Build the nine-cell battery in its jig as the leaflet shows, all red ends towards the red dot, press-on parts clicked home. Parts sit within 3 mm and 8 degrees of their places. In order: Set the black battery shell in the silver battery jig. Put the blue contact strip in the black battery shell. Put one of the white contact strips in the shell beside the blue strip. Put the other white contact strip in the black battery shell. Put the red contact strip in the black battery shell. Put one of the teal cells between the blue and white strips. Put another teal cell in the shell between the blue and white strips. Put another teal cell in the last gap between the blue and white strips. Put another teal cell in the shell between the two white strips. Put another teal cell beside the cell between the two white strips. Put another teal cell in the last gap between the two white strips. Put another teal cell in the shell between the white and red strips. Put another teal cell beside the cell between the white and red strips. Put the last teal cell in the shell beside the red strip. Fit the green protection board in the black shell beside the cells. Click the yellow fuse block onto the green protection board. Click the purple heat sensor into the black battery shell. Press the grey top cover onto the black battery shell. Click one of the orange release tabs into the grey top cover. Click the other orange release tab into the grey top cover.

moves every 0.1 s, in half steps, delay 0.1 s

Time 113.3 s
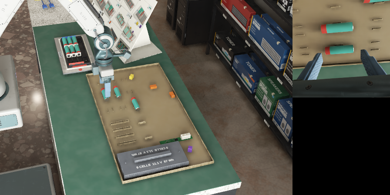C540 R467763568500600500530501404075e416633556

hold
R496512503
R493522507
R495526507
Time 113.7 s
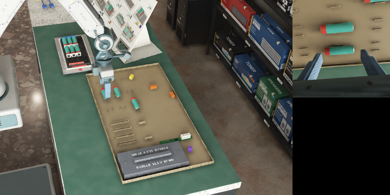C540 R467764569500600500530500405075e416634556

R499522504
R498518502
R500512500
hold
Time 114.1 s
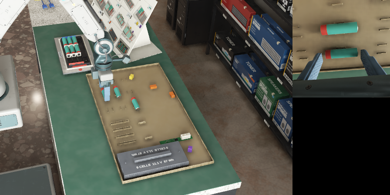C540 R466769570500600500530500405075e419636558

hold
R500500500
hold
R500500500500500500460
R500500500500500500460
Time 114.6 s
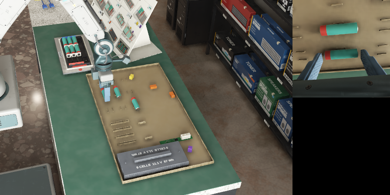C540 R466769569500600500530500405064e420636558

R500500500500500500460
R500500500500500500490
R500496500500498500490
R498478502500498500490
R497460505500492500500
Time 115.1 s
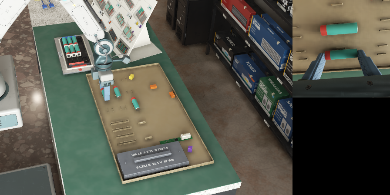C540 R466767570500600500531500405064e419636558

R488456521500464498500
R479464539500436500500
R473476550498422500500
R473484550498420500500
